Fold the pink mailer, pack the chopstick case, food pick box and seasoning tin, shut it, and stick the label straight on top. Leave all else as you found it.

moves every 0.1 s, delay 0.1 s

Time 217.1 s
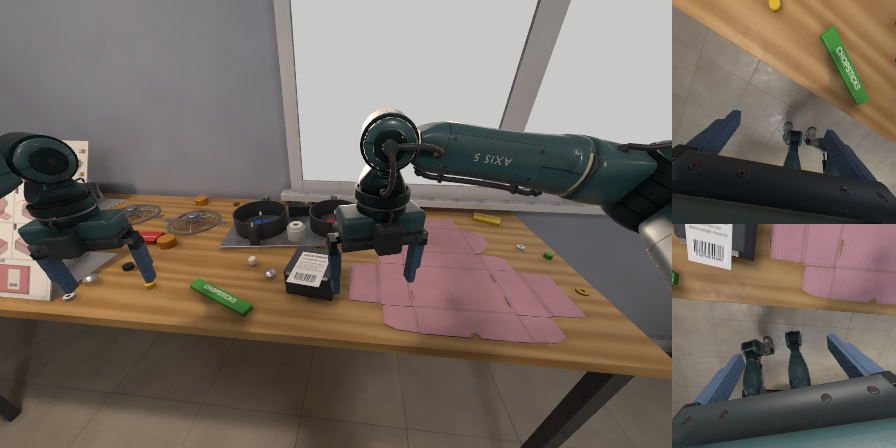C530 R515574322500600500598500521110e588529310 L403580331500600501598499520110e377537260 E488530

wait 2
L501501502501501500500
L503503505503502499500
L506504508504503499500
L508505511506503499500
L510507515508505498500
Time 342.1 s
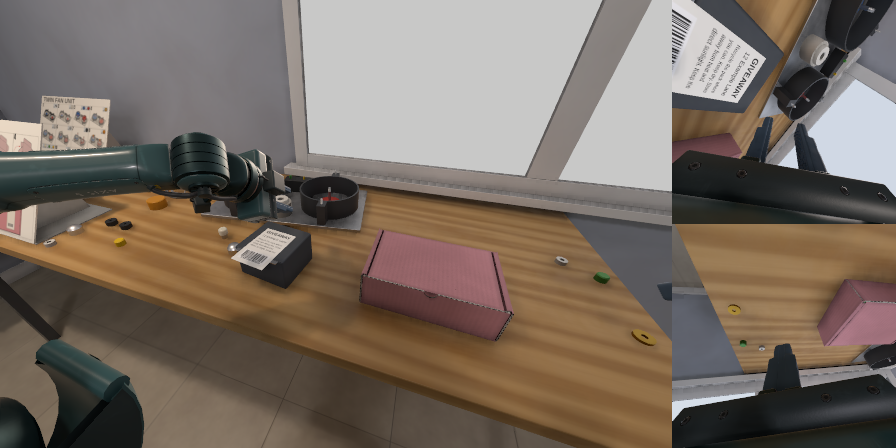C534 R603565301500583556400500500000e630529202 L475564364532561572488427567030e387532297 E521533

L500501501
hold
hold
B496496504
B489489512
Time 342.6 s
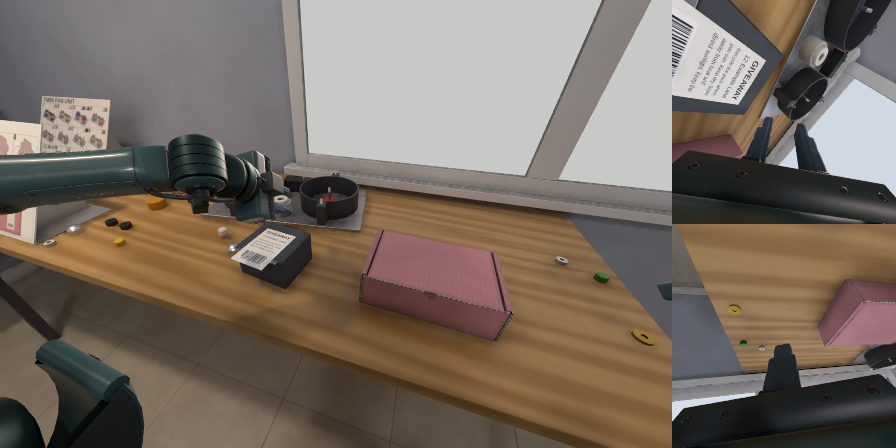C534 R603565301500583556400500500000e629529201 L474565364532561572489427567030e386532297 E521533

B480480520
B474473526
B470469530
B469467532
B469468531
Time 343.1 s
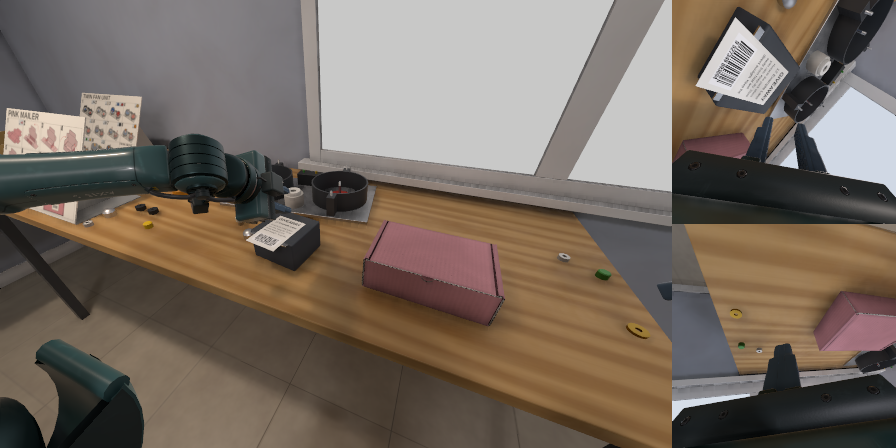C534 R603565301500583556400500500000e629529202 L474565364532561572488427567030e386532297 E521533

B472471528
B478477523
B485485515
B493493507
hold
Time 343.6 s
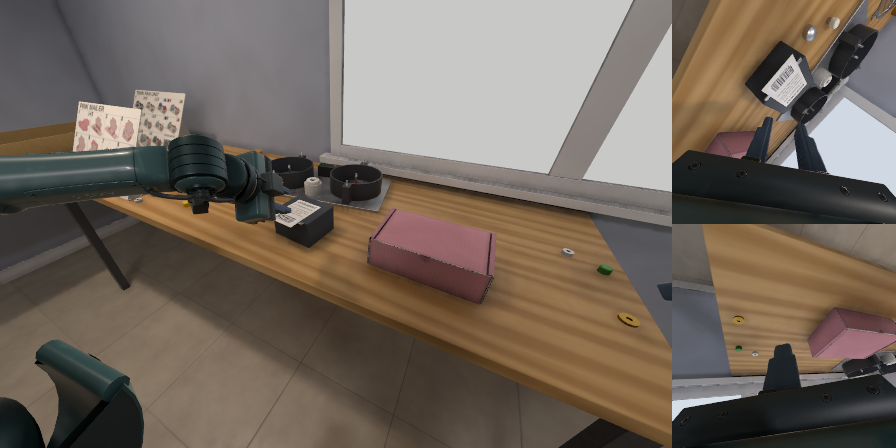C533 R603565301500583556400500500000e629529202 L474564364532561573488427567030e386532298 E521533

hold
hold
hold
hold
L489504500506506502500
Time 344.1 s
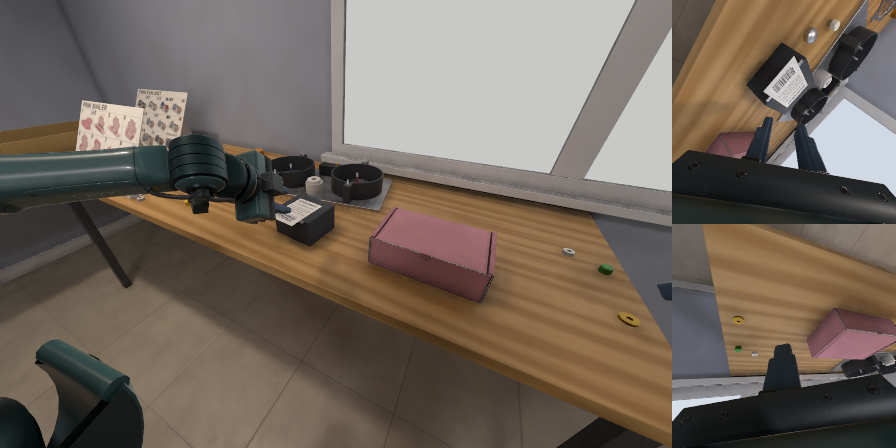C534 R603565301500583556400500500000e629529202 L474565364532561572488427567030e386532297 E521533

L478509501511511504500
L472512501513513505500
L475512502514513506500
L482516503514513506500
L490520504513514505500
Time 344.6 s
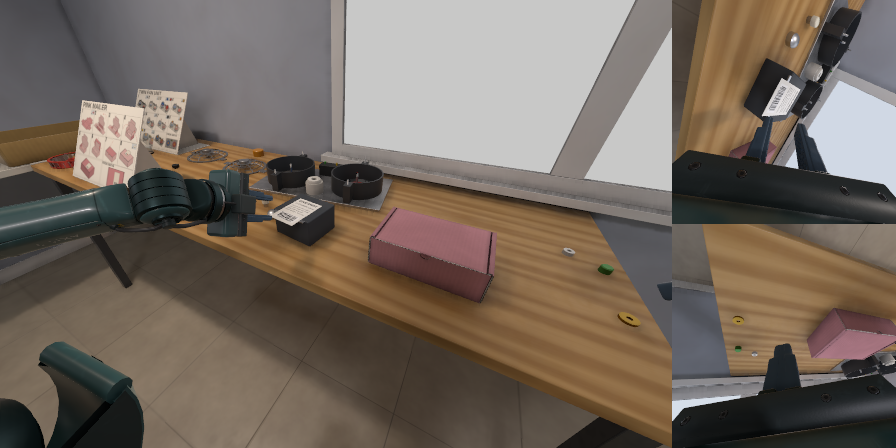C534 R603565301500583556400500500000e629529202 L463570365542549577507414551030e377546285 E521533

L497524506513514505500
L502524507513512505500
L503517504508508503500
hold
hold
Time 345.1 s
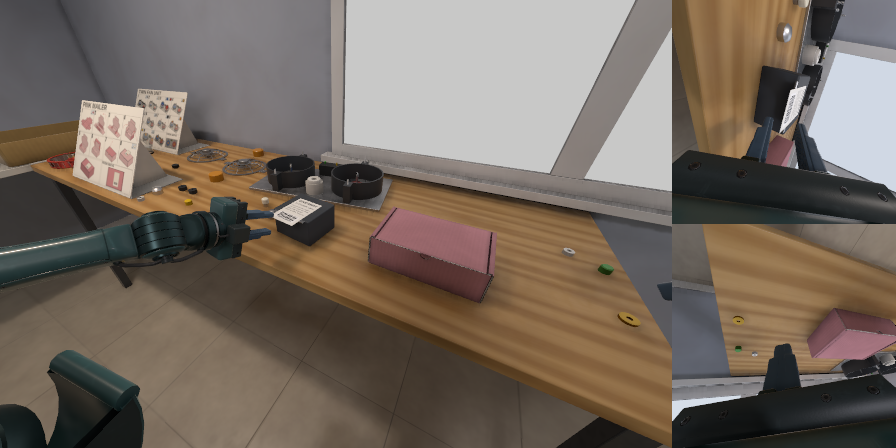C534 R603565301500583556400500500000e629529201 L463580368554537575522407530030e375551279 E521533

hold
L506505508
L512510515500500501497
L514509517
Re500499500 L512503516500500500500e510493521
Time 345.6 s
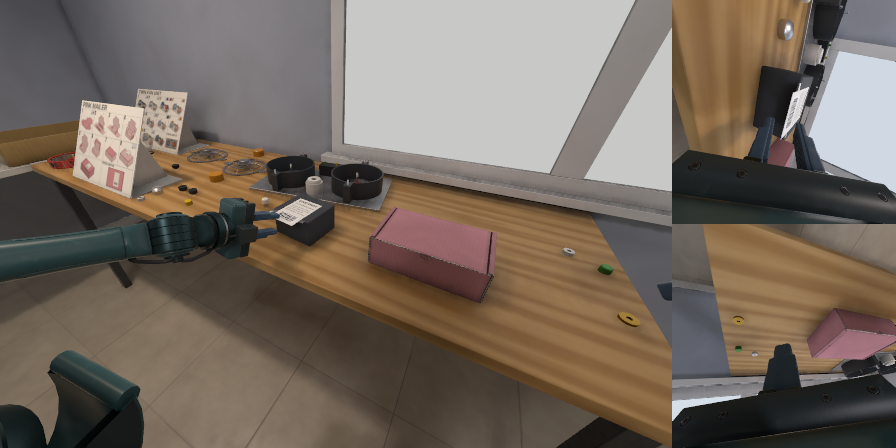C534 R603565301500583556400500500000e629529201 L466583372554538575523407530027e377548284 E521533

L510500515e509498518
L510501514500500500487e509499517
L507497509e506499511
L502497503500500500482
L499497500
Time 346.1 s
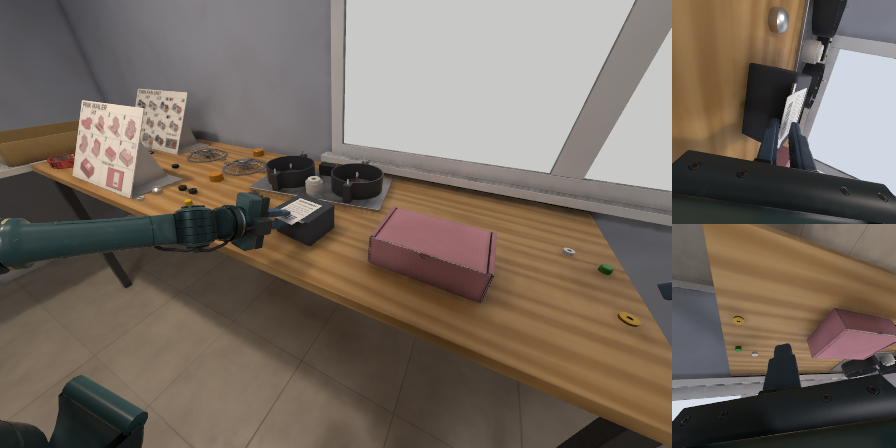C534 R603565301500583556400500500000e629529201 L471582378554538575522407530010e381546293 E521533

L499497500
L499501499
hold
hold
R493500515500492500500 L497495496
R486501531500484500500 L495487493499499501500
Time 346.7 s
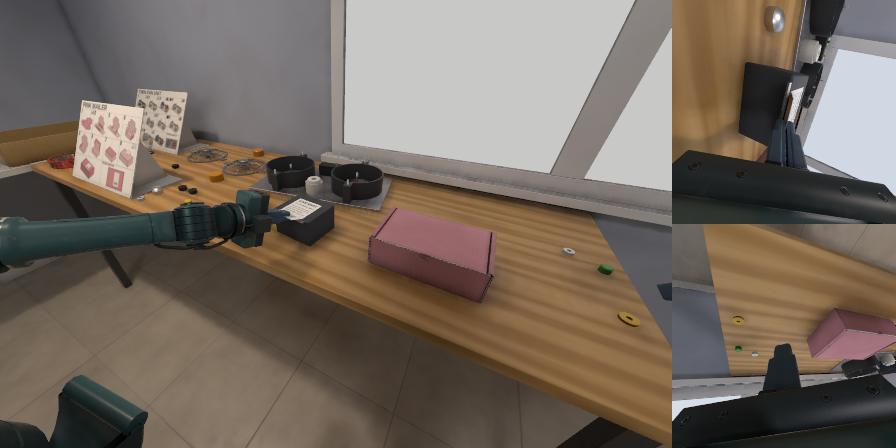C534 R603565301500583556400500500000e629529201 L471581378555537575522407530000e381545293 E521533

R482502538500480500500 L492478490
R482502538501479500500 L494472488498499501500
R482501537501480501500 L504474487
R482501538501480501500 L516480488499499501500
R482502538501480500500 L531489489499498501500
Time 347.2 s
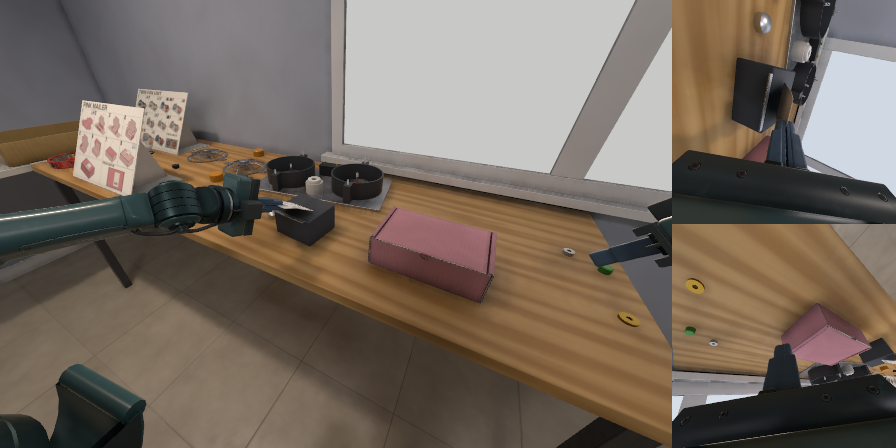C534 R595566319482583553406500467000e627522219 L469570373553540575523408532000e379546288 E521533

R483502537501480500500 L543494490
R483502537501480500500 L549497491499499500500
R483502537501480500500 L550498491499499501500e533480539
R482502538501480500500 L550498490499499501500e539480538
R482501537501480500500 L550498490e544484536
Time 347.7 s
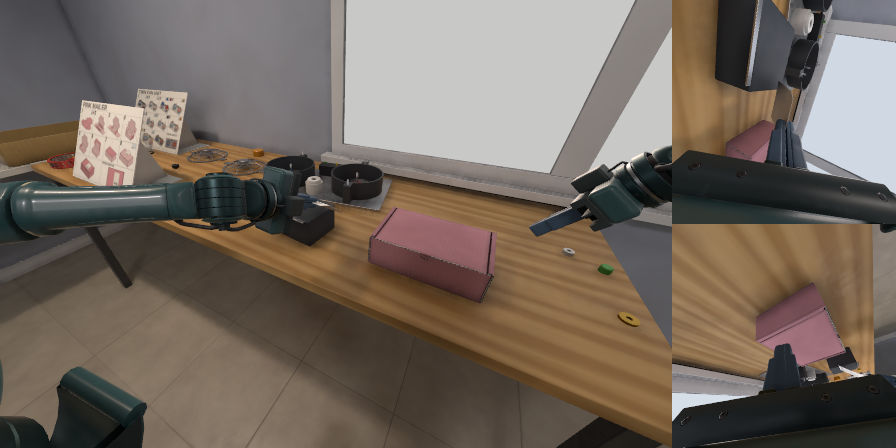C534 R586567339463583543424500435000e621524243 L491567367550542576523409535000e391538304 E521533

R482501537500480500500 L550499491499499500500e547486533
R484501535501481500500 L550498491499499500500
R490502522501488501500 L550498490499499501500
R497500508 L550498490499499501500
R501499500 L550497490499499501500e555489516
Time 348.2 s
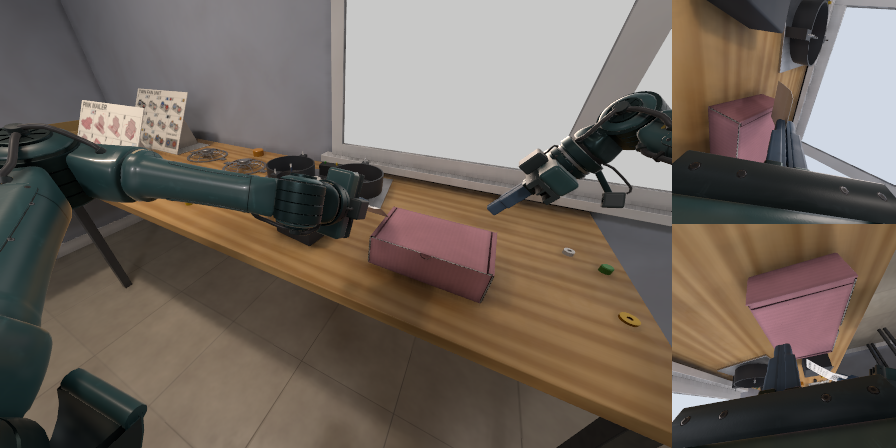C534 R578568357450582529449499414000e605529266 L517566362548544576524410537000e416530321 E521533

L550498490e554491512
L550498490499499501500e554493508
L550499490e554496504
L550497491499499500500e553497500
L546498491499499500500e548499497
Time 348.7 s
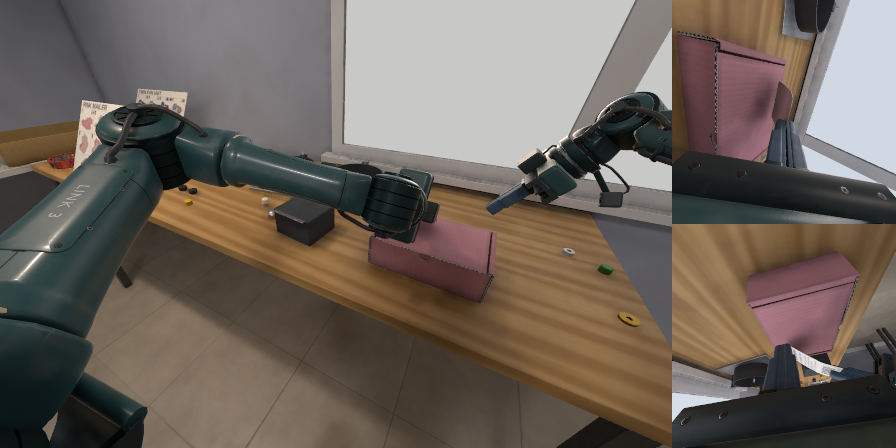C534 R578568357450582529449500414000e605529266 L544565356546546576524411539000e446526326 E521533

L529499494
L510500498
hold
hold
hold
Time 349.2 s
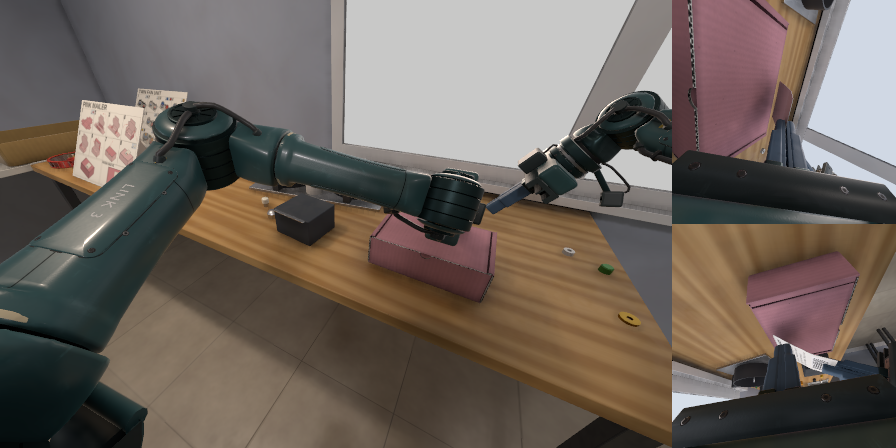C534 R578568357450582529449500414000e605529266 L557564354545547576524412541000e459526325 E521533

hold
hold
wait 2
L497514496505500497500
R498502502 L494528492509500495500
R484511509 L494532490507500496500
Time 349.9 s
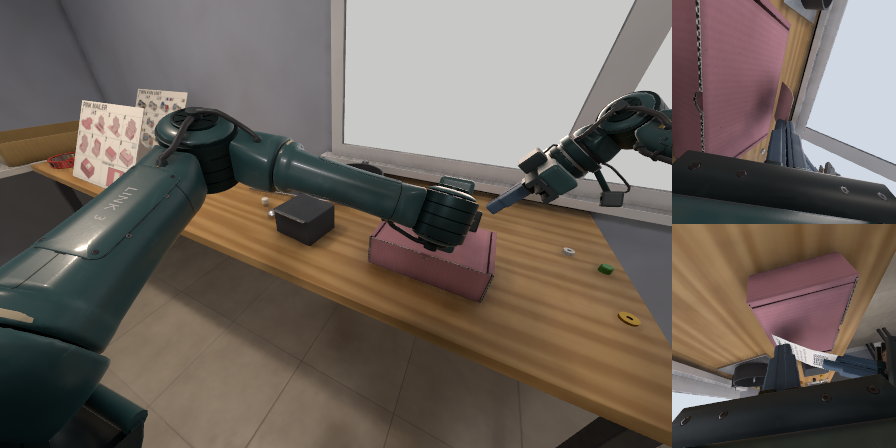C534 R578568357450582529449500414000e605529267 L556568353547542578522409536000e459527326 E521533

R469520517 L495527491
R461525521 L496522493
R464524520e475508519 L497517496
R477519512 L499509498
R492514504
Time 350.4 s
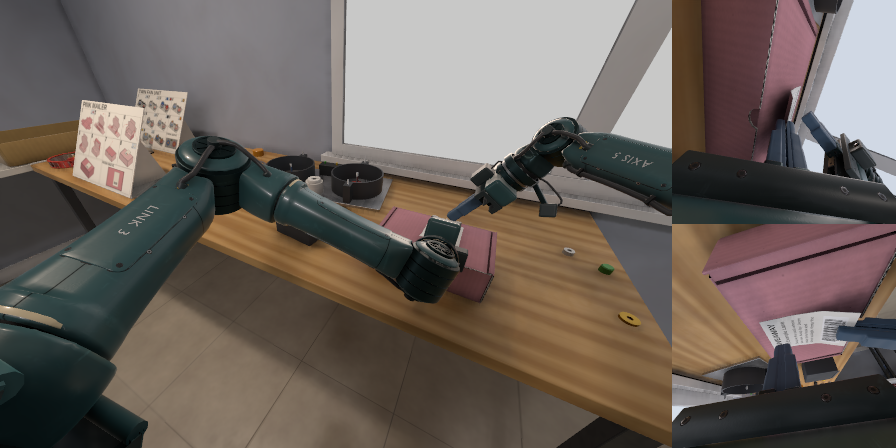C534 R562578366450582529449499414000e596533274 L554580349548538579519407532000e460536327 E521533

R500512500
R501510500 L500499500500500500510
R500506500 L500497500500500500509
L501496501
hold
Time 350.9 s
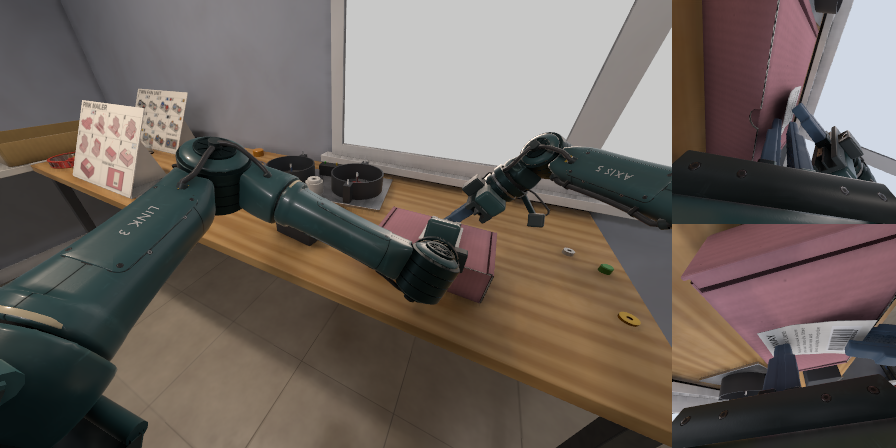C534 R562583366450582529449500414000e595536276 L554580349547538580519407532008e460536328 E521533

L500499499
L496497494
L493494489
L491493485
L491492484
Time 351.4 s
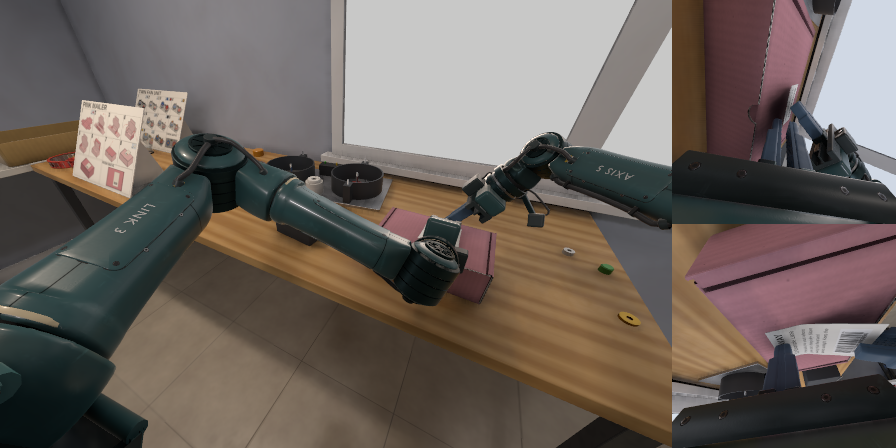C534 R562583366450582529449499414000e595536276 L552578346548538580519407532008e459535328 E521533

L491490484496500503500e496486498
L492487486492500505500
L493486487490500506500
L492488487490500506500
R500503501 L495492492
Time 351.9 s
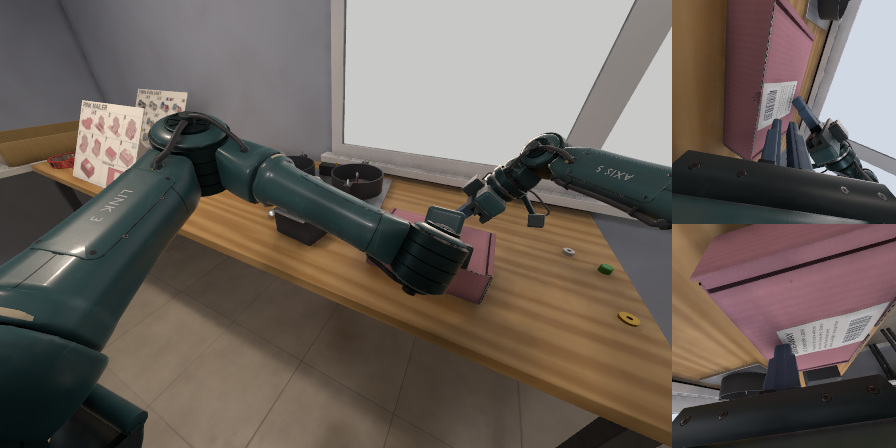C534 R562583366450582529449500414000e595536276 L548572338545549575526413542008e456529327 E521533

L499497498498500501500
R499497499
R497491496
R491490485 L500500500
R486496475
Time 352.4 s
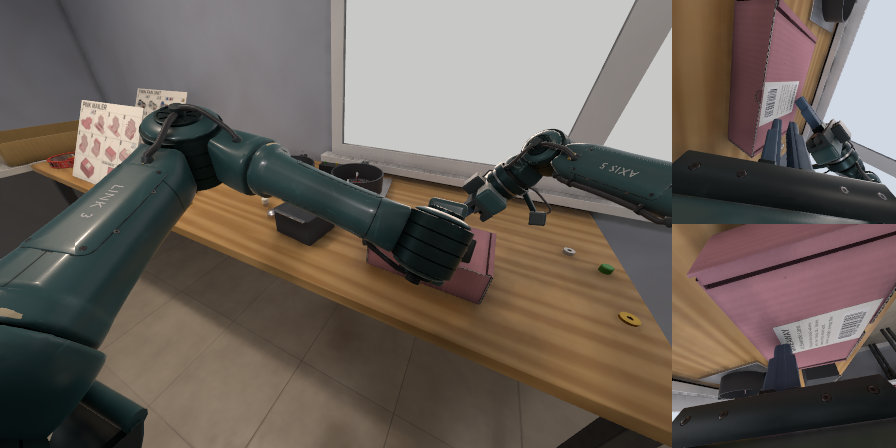C534 R561581364450582529449500414000e596535275 L547570337544553573527415545008e455527326 E521533

R489507480
R495513491
R499511498
R500503500
R499496499
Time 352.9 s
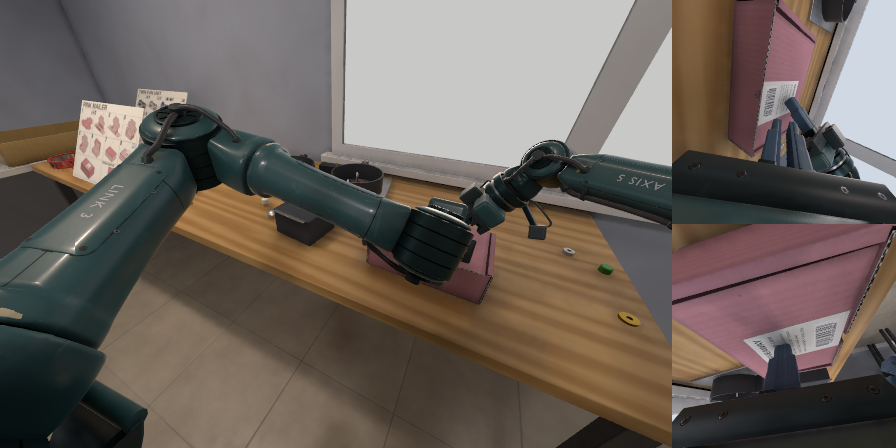C534 R557583358450581530449500414000e603533270 L547570337544553573527415545008e455527326 E521533

R497490495
R491490484
R486497475
R489507480
R495513492
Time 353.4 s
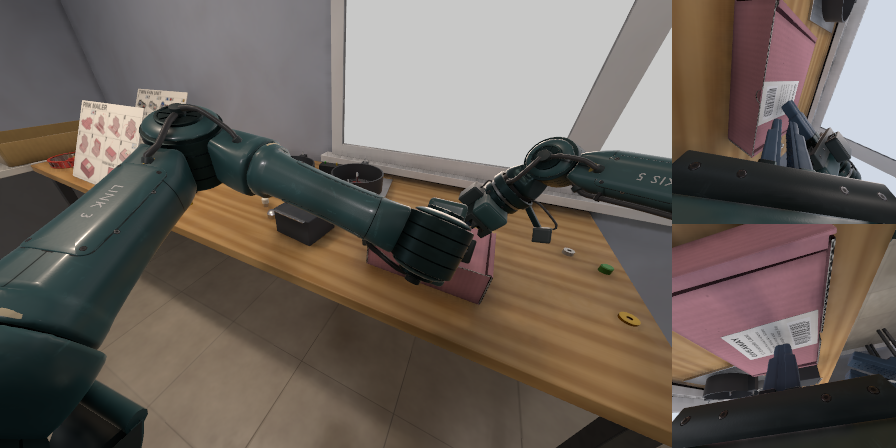C534 R552581351450582530449500414000e606530266 L547570337544553573527415545008e455527326 E521533

R499511499
hold
hold
R499496499 L486491508495500503540
R496490497 L473481516490500506540
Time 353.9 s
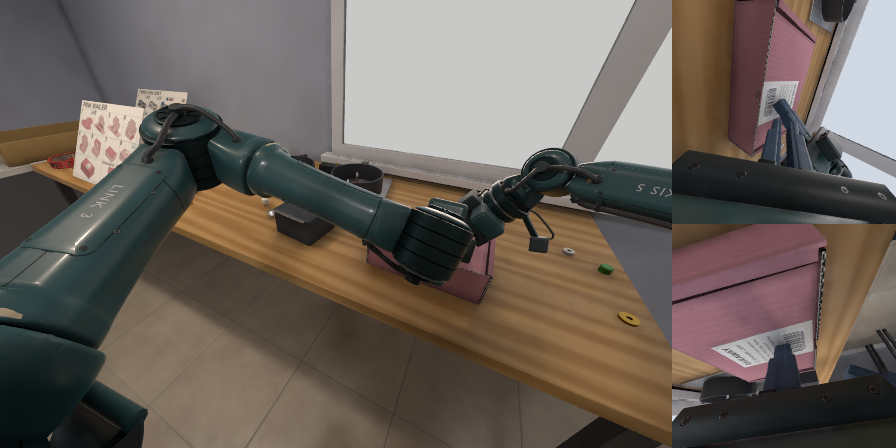C534 R552583350450582530449500414000e607531265 L547570337543554572528416546008e455527326 E521533

R492489493 L466475520489500506540
R492496488 L467476519489500506540
R496507491 L468477519489500507500
R498513496 L468477519488500507500
R499511499 L467477520488499506500
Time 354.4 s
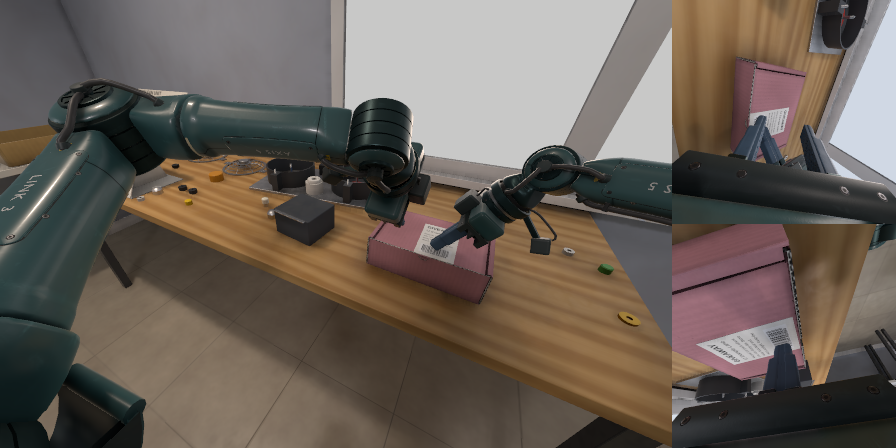C534 R549582346451582529449500414000e608528263 L529558347536572560538431561051e436521324 E521533

R500503500e499497500 L469478519490500506500
R501495502 L481487511494500504500
R503488505 L494496504
R510488517
R516495529 L500499500
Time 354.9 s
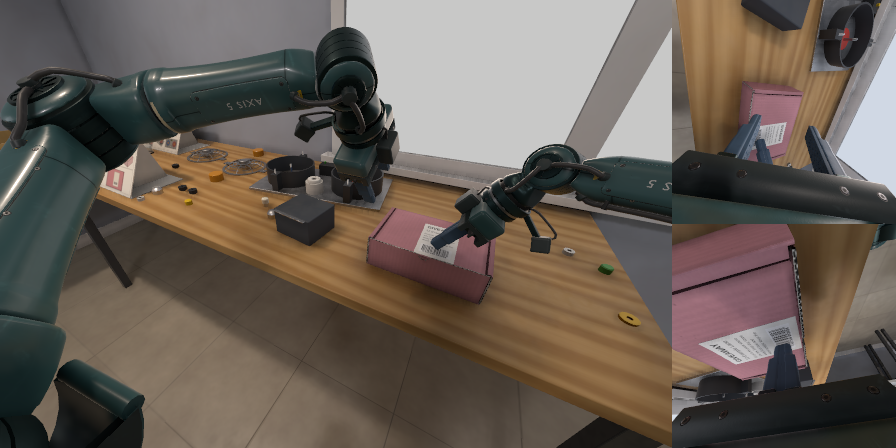C534 R550581347450582529449500414000e608528263 L519550354530581550542441569060e428519322 E521533

R520500535
R519502533
R512508521
R504514508
R501510502
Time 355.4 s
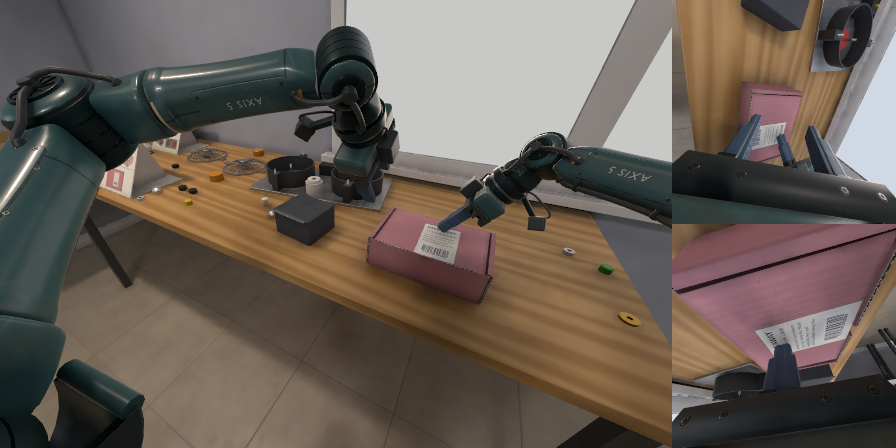C534 R558583362450582529449499414000e599534272 L519550354530581551541441569060e428519322 E521533

hold
R500504500500501499500
hold
hold
R502489499499500500540
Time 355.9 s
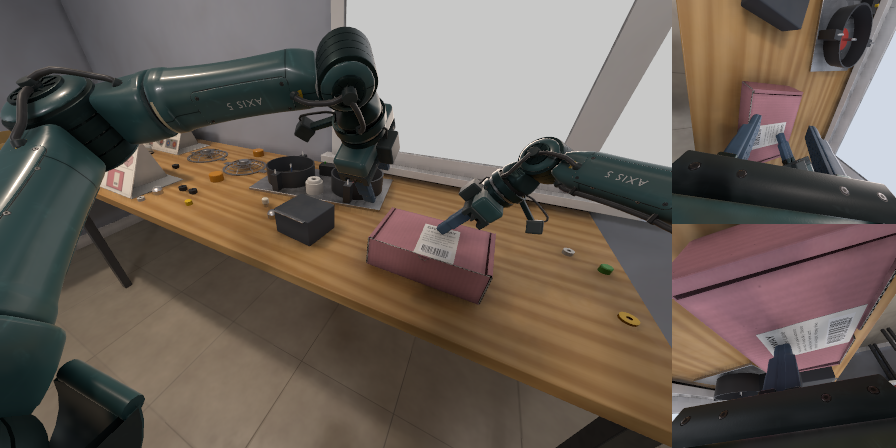C534 R558583362451582530449500414000e600535272 L519550354530581551541441569060e428519322 E521533

R505474495499500500540
R512466485500500500540 L500500500
R521470474500500499540
R529473469500500500540e528483468
R531475466e527485467
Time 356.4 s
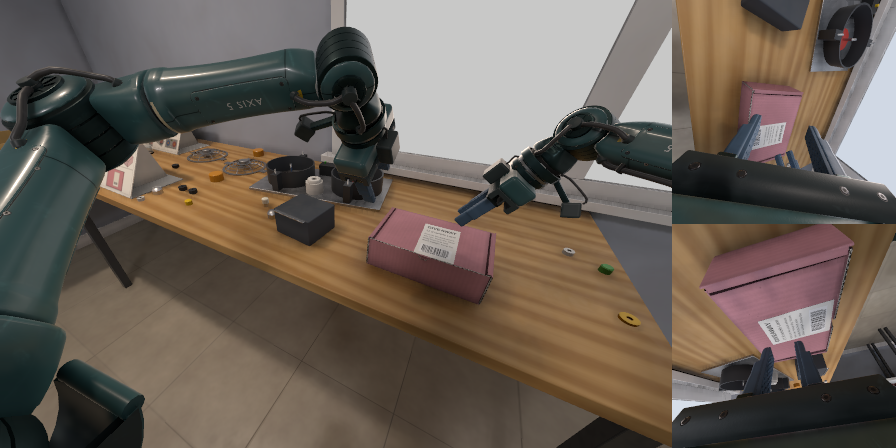C534 R565570354451582530448500414033e605529266 L519550354530581551541441569060e428519322 E521533

R531475465
R531475464
R531475465
R528477467
R518485479
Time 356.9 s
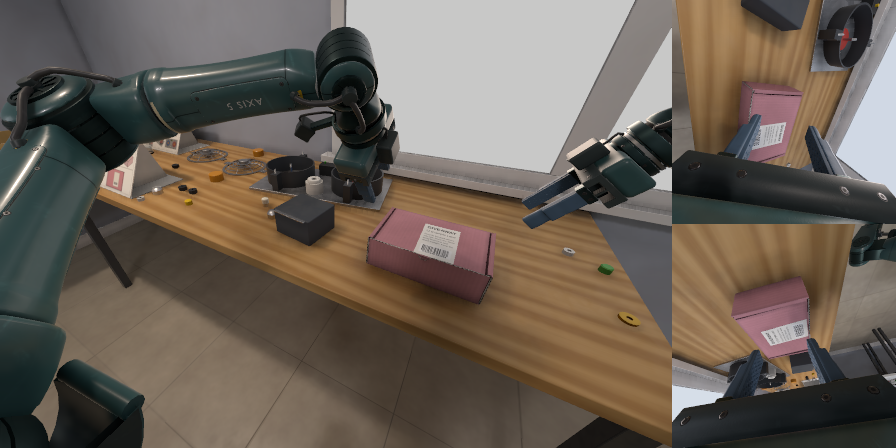C534 R581557335451582530448500414060e618523248 L519550354530581551541441569060e428519322 E521533

hold
hold
hold
hold
hold
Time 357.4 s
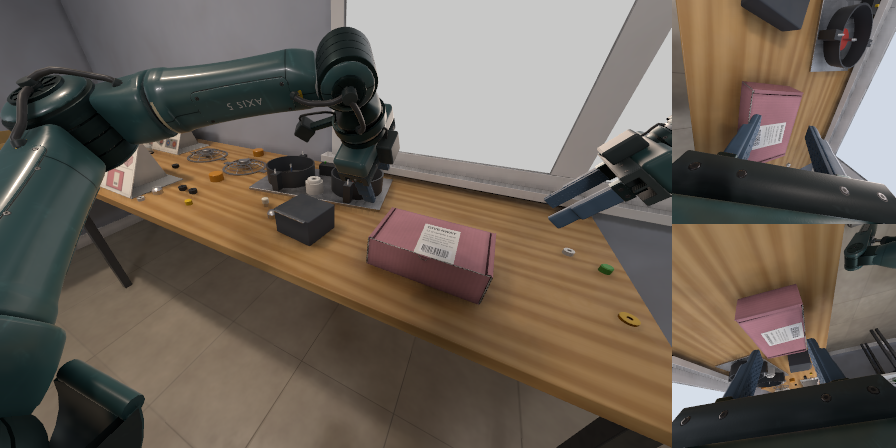C534 R584554332451582530449500414060e620522243 L519550354530581551541441569060e428519322 E521533

hold
hold
hold
hold
hold
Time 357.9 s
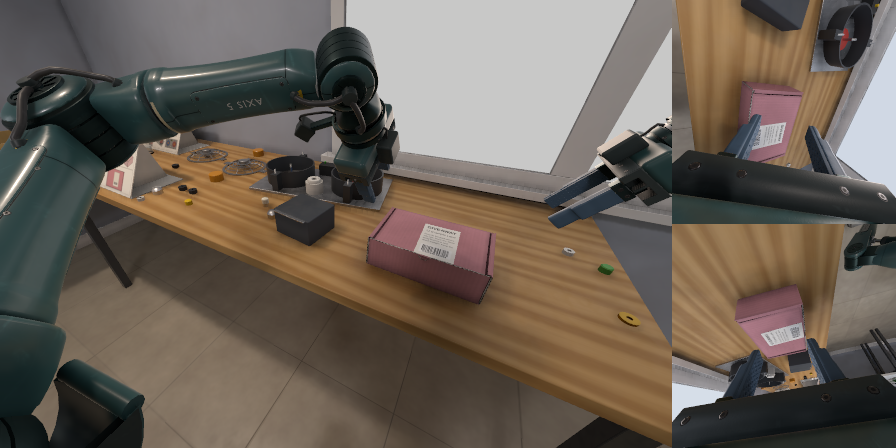C534 R584554332451582529449500414060e620522243 L519550354530581551541441569060e428519322 E521533

done
